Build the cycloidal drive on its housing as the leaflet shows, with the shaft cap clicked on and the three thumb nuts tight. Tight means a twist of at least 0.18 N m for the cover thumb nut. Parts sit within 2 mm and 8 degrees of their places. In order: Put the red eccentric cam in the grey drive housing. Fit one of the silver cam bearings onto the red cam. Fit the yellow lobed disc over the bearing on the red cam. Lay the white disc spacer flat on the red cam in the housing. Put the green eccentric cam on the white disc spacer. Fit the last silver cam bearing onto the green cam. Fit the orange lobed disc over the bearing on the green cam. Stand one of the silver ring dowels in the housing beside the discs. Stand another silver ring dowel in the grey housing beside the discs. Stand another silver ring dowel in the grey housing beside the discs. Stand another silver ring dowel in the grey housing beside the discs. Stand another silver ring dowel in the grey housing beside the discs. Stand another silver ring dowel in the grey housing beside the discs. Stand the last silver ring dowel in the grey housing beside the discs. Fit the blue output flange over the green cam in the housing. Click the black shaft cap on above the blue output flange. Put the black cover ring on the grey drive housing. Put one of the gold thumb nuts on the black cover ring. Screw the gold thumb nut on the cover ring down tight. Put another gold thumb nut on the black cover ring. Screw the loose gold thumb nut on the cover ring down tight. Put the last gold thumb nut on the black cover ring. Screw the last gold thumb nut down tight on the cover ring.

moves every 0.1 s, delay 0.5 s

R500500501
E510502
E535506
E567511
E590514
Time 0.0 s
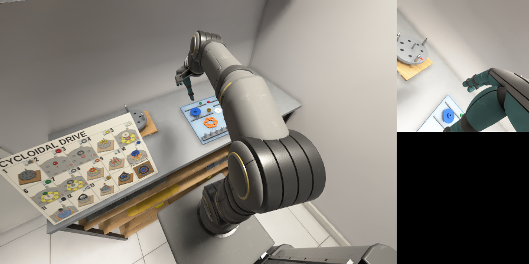C552 R485592366500600500447500585081t513490603i518589604m503589605e519547270 E468552

E593514
E573511
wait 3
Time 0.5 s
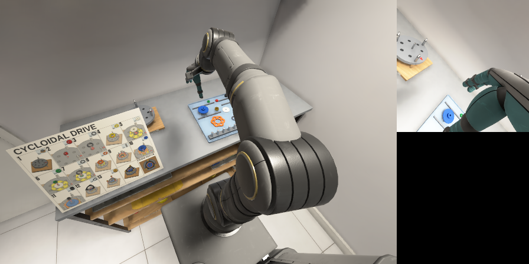C553 R495589367500600500451500587081t513490603i518589604m503589605e525544269 E474553

hold
hold
hold
hold
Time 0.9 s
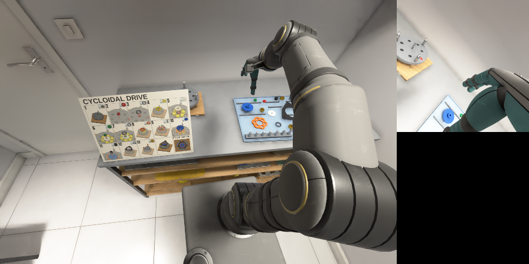C556 R544589364501600500485500599081t513490603i518589604m503589605e536544261 E493556

Rm500499500
Ri498500500m500484499
Ri496500500m500463488
Ri496500500m501453468
Ri497500500m502464463
Rm501483472
hold
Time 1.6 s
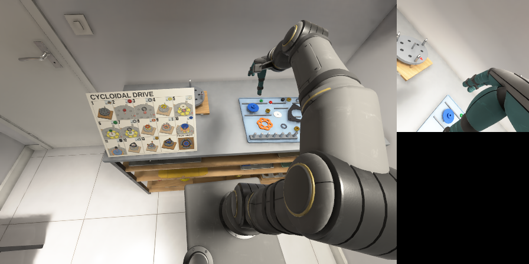C557 R549589362501600500489500599081t513490603i518589604m503589605e538544260 E494557

Rm500498494
Rm500500496
B503495500
B509484500
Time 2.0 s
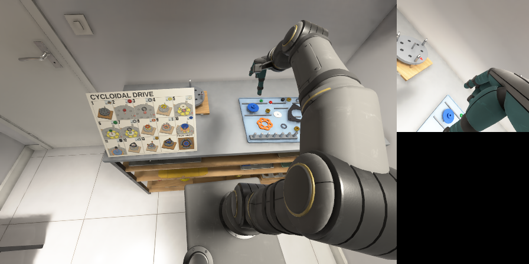C557 R549589362501600500489500599062t513490603i514589604m505539573e538544260 E494557

B515472500
B518466501
B516470501
B509483500
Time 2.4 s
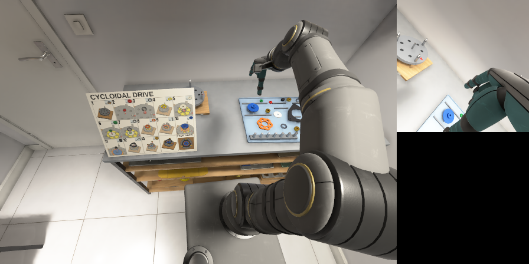C557 R549589362501600500489500599061t513489603i513589604m505536563e538544260 E494557

hold
B500500500
B501499500
B502497500
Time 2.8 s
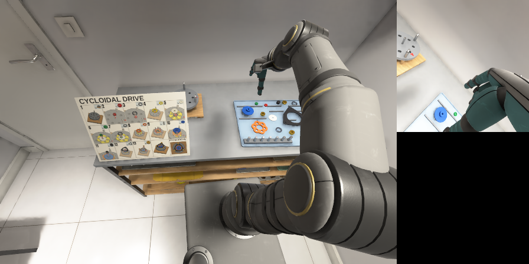C557 R549590361500600500488500599061t513489603i513589604m505537563e537545257 E494557

B502496500
B502495501
B503495500
B504494500
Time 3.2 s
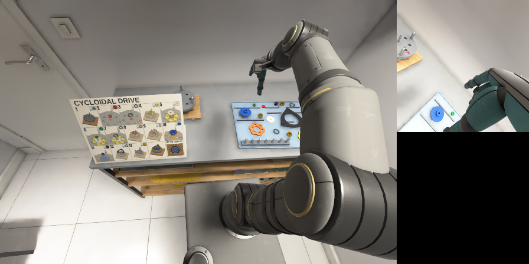C555 R548585365501600500488500599061t513489603i513589604m505537563e538540263 E494557

B504493500
B504492500
B504492500
B505491500
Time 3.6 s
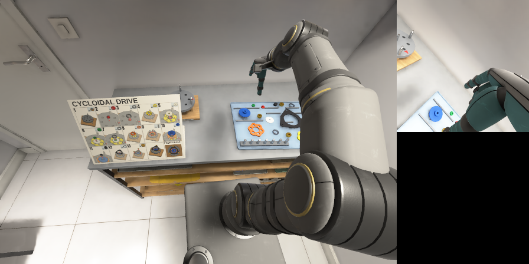C556 R554590358501600500489500599061t513489603i513589604m505537563e542545256 E494557

B505491500
B505490500
B505490500
B506490501
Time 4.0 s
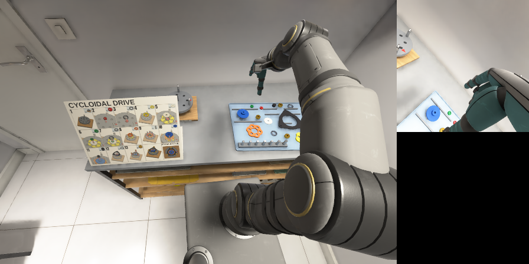C557 R547587360501600500488500599061t513489603i513589604m505537563e535542258 E494557

B506490501
B506490500
B505490500
B505490500
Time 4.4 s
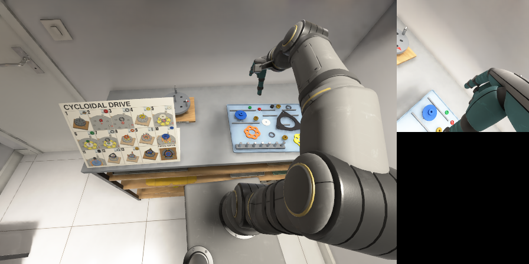C557 R550590360501600500490500599061t513489603i513589604m505537563e537545257 E494557

B505490500
B506490500
B505490500
B505490500
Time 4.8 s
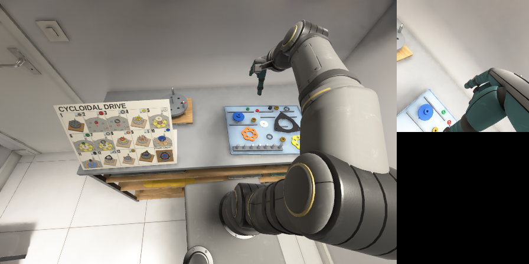C556 R550590361500600500490500599061t513489603i513589604m505537563e537545259 E494557

B505491500
B505492500
B504493500
B503493500
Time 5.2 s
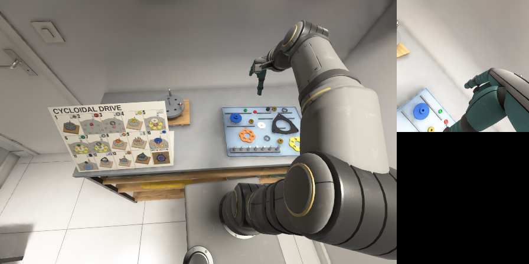C557 R551590360501600500488500599061t513489603i513589604m505537563e540545258 E494557

B503493500
B503494500
B503495500
B502496500
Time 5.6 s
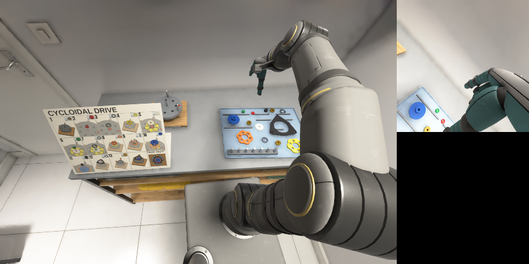C556 R550590361500600500489500599061t513489603i513589604m505537563e538545259 E494557

B502497500
hold
B501499501
hold
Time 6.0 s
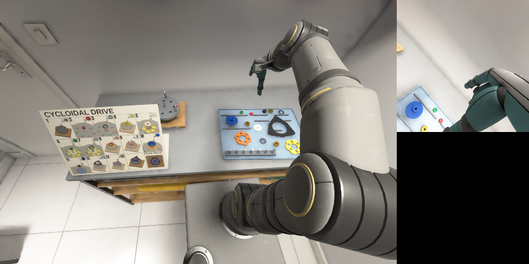C557 R549592359500600500490500599061t513489603i513589604m505537563e536547257 E494557

hold
hold
hold
hold
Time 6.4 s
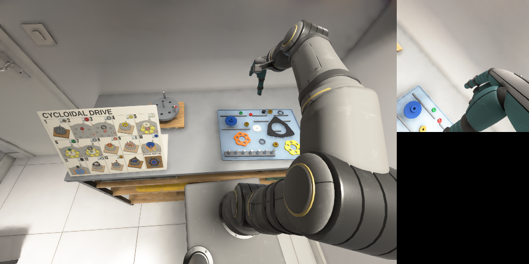C557 R549592359500600500490500599061t513489603i513589604m505537563e536547257 E494557

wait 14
R503506504500499500500t500504501i500496501
R506513507500498500500t500508501i499491500
R510525513500496500500t500511496i500488494
R514534518500495500500t500513490i500486487
R518544524500493500500t500512487i500489487
R521550527500493500500t500510489i500490492
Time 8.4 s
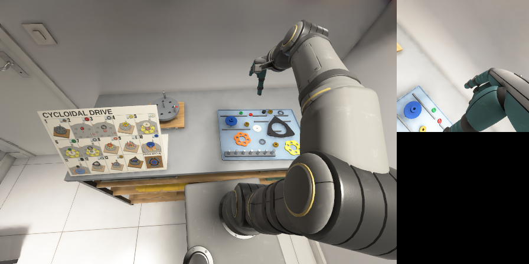C557 R549592359501600500490500599061t513489603i513589604m505537563e537547257 E494557

R523554529500492500500t501511494i501490497
R523556529500492500500t501511498i502489500
R524556529500492500500t501507499i501495500
R523556529501492500500t500502500i500496500
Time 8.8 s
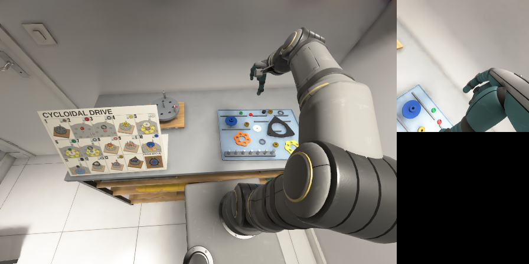C557 R552598362500600500487500599041t513502601i513574599m505537563e537546261 E494557

R524556529501492500500
R523555529501491500500
R521552528501492500500t500503500
R519548525501492500500t500504500
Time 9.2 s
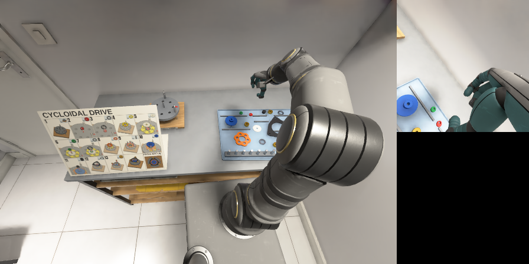C557 R558614370500600499478501597021t514515591i514561591m505537563e539547276 E494557

R516541521501494500500t500500499i500499500
R514534517500495500500t500504498i501494498m501500498
R510525513500496500500t500501500i500499500m501500500
R507517510t501506499i501495498m500500499
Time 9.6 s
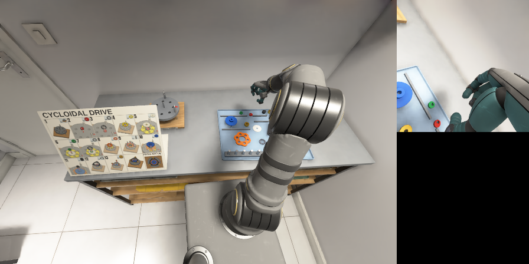C557 R566633380500600499469501595017t514517591i514558591m505537562e543553293 E494557

R504510506t500500501i499503501m500500501
hold
Rt500498501
hold
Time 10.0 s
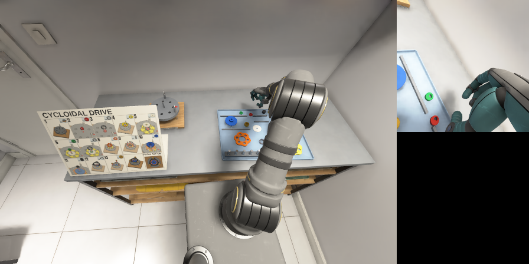C557 R572644388500600500461500592014t514520590i514556591m505537562e550559306 E494557

hold
R500498500500502500500
R500497500500504500500
R500500500500509500500
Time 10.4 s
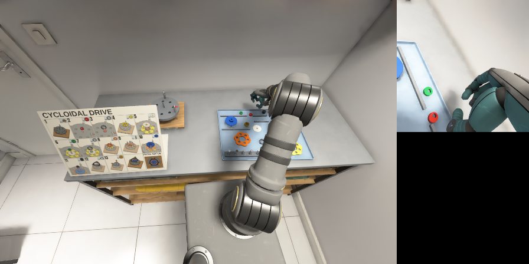C557 R574649390500600500459500591011t514523590i514556591m505536562e552563310 E494557

R500504500500514500500
R501508500500518500500
R501510500500521500500
R501511500501523500500
R500512501501524500500
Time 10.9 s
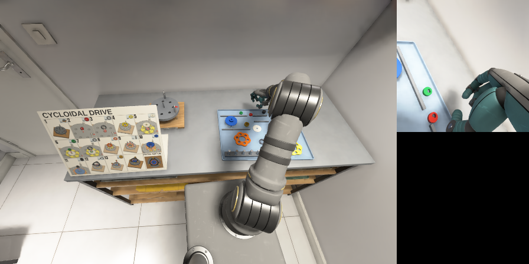C557 R574648390500600500462500592013t514522591i514557591m505537562e552562309 E494557

R500512501500524499500
R500512501500523499500
R500512500500523499500
R500512500500524500500
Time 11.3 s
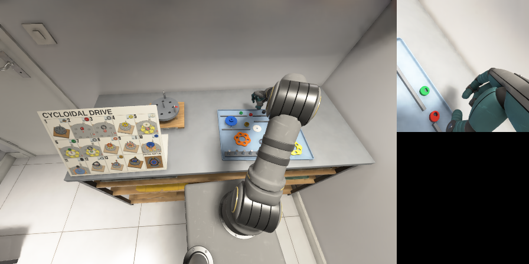C557 R574651390500600500480500598013t514522591i514557591m505537562e550561309 E494557

R501512500500524500500
R500512501500524500500
R500512501500523500500
R500512501500523500500
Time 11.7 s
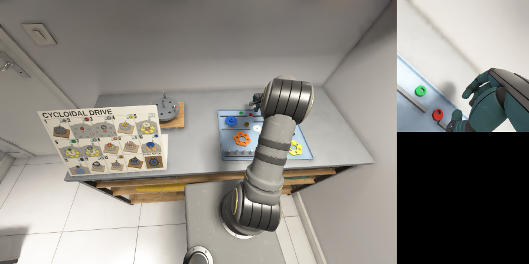C557 R574655391500600500507500600013t514522591i514557591m505537562e546560309 E494557

R501511501500522499500
R500509501500521499500
R500508501501518499500
R500506501501515499500
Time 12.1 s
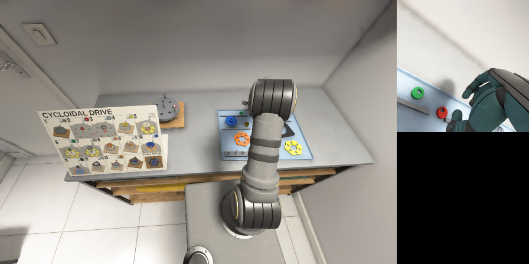C557 R574659391500600500533500594013t514522591i514557591m505537562e540562311 E494557

R501504501501511499500
R500503501500507500500
R500501500500504500500
hold
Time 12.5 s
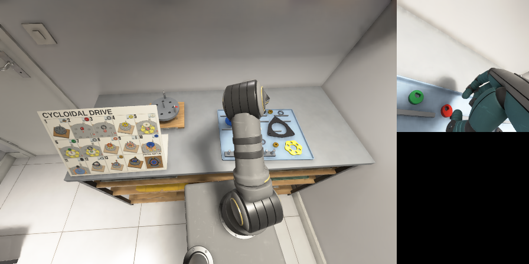C557 R574663391500600500555500583013t514522591i514557591m505537562e528568316 E494557

hold
hold
hold
R501507499499496500500
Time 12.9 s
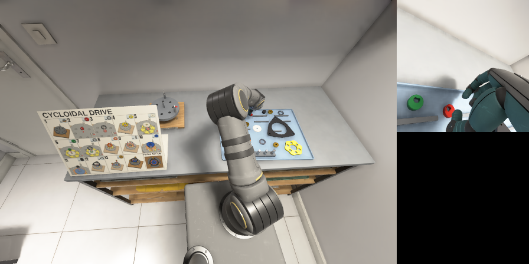C557 R574664391500600500565500576013t514522591i514557591m505537562e519573318 E494557

R501513499499493500500
R502517499499493500500
R501516500500494500500
R500514500
R500512500
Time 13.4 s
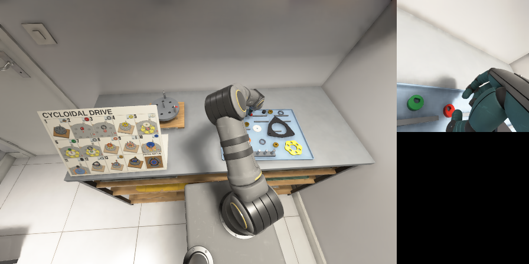C557 R574664391500600501566499575013t514522591i514557591m505537562e518574318 E494557

R500509500
R500506500
hold
R500503500
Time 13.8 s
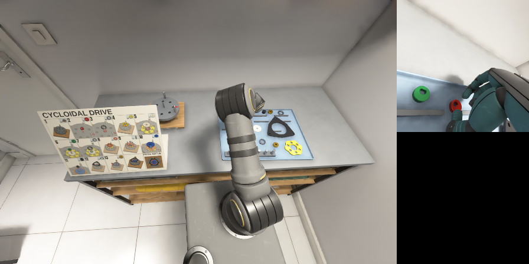C557 R574669391500600500560500580013t514522591i514557591m505537562e524573319 E494557

hold
hold
Rt500505500i500496501
hold
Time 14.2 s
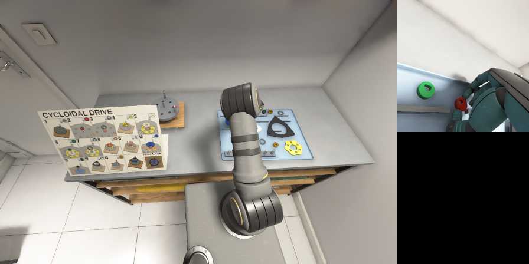C557 R574672391501600500559499581013t514522590i514557591m505537562e527573320 E494557

Ri500496501
Rt500498500i500500501
Rt500500499i500498499m500500499
Rt501502499i501497499m500500497
hold
R500501500m500500497
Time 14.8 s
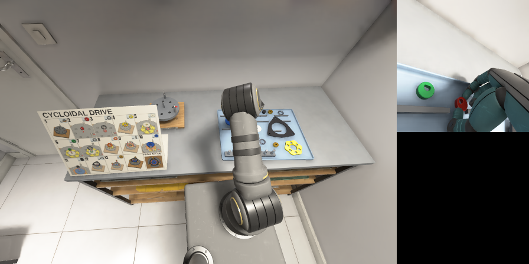C557 R574675390501600500559499580008t514525590i515554591m505537562e527576319 E494557

R500500500i500497500m500500497
R500499500
R500496500
R500494500t500504499m500500497
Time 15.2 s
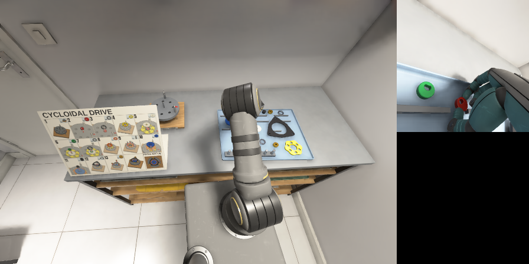C557 R574675390501600500559499580008t514525590i515554590m505537560e527576319 E494557

R500490500
R500487500
R500486500
R500486500
R501489500e491500498
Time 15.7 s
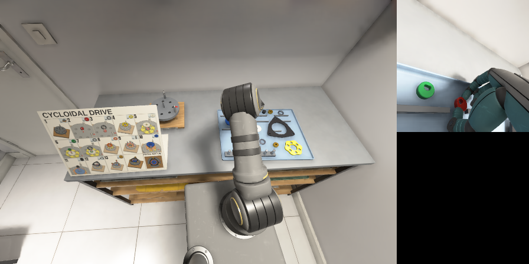C557 R574672391500600500559500581008t515525590i515553591m505537557e527573320 E494557

Re493501499
Ri501496499m500501500
hold
R500500500
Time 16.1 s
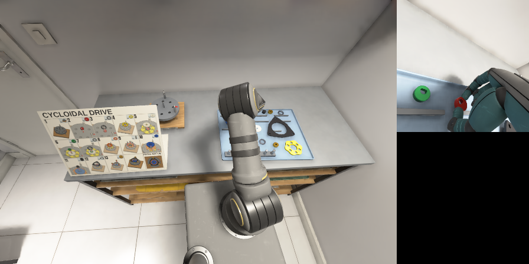C557 R574668391500600500559500581008t514525590i515553591m506537554e525572319 E494557

hold
hold
R497500499
R493501498500499501500
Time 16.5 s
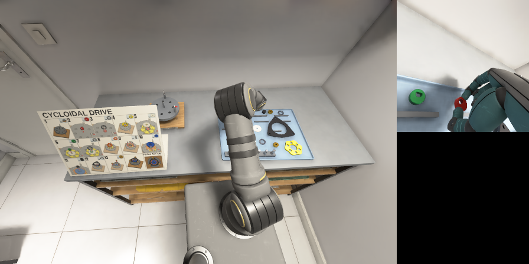C557 R574665391500600500559500581008t514525590i515553591m506537554e523572318 E494557

R487501497500497501500
R483502496500496501500
R482502495500496500500
R484502496500496500500
R488501496
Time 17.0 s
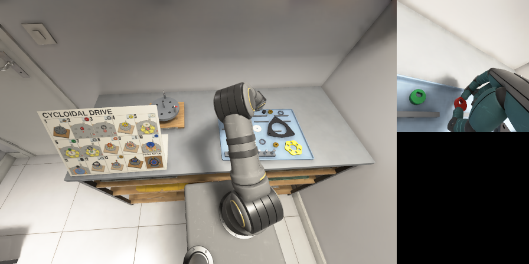C557 R574665391500600500559500581008t514525590i515553592m505538554e523572318 E494557

R491501498
R495500499499499500500
hold
R500500500
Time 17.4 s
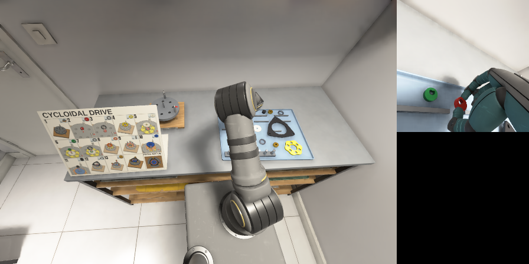C557 R569666389500600500556500583008t514525590i515553592m505538554e523569316 E494557

hold
hold
hold
R500502500
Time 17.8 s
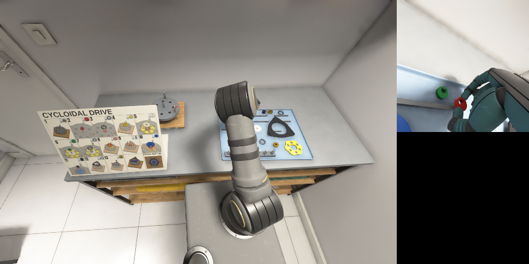C557 R566666389500600500554500584008t514525590i515553592m505538554e522568315 E494557

R500505499501500500500
R500507499
R501507499501499500500
R501505500
R501504500
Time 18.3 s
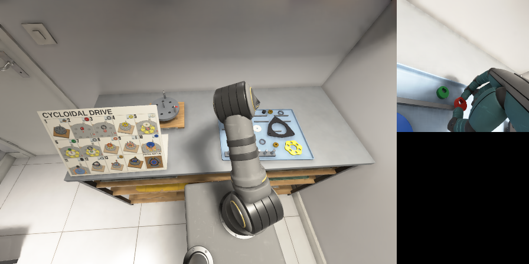C557 R566666388500600499554501584008t514525590i515553592m505538554e522568315 E494557

hold
R500501500
hold
hold
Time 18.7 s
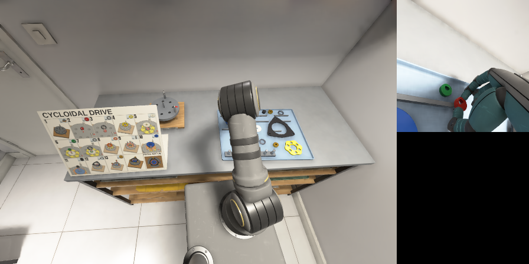C557 R566669388500600500554500584008t514525590i515553592m505538554e525568316 E494557

Rt500502500i500498499
Rt499500500i500499500
Rt500499500i500501500
Rt500498500i500502500
Rt500497500i500503500
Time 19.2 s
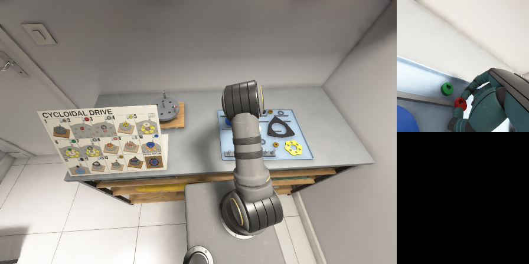C557 R566669388500600500553500585008t514525590i515553592m505538554e527568316 E494557

Rt500497500i500503500
Ri500503500m500500502
Ri499502500m500499504
R500500501m500500505
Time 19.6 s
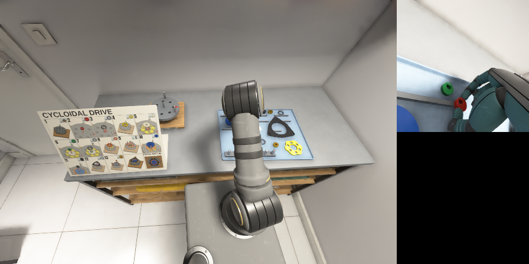C557 R566669388500600500553500585009t514524591i515554592m505538554e527568316 E494557

R500501501m500500505
R500502501500501500500m500500504
R500502501
R500502501
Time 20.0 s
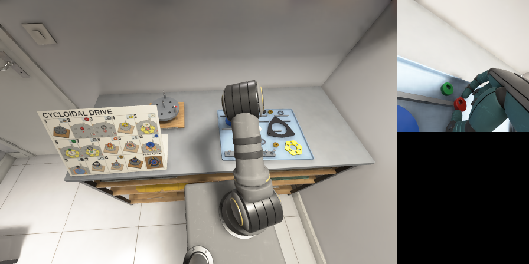C557 R566669388500600500553500585014t514521591i515557592m505537555e527568316 E494557

hold
hold
hold
hold
